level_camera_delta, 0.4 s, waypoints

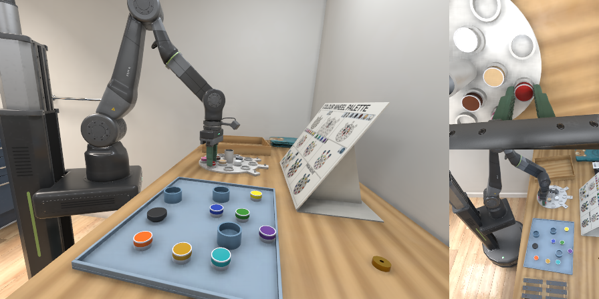R -38 218 740, 0 100 0, -32 0 -95, 29. Camera 249, 1 22 97, 100 -5 0

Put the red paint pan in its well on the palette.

R500501499500500500510
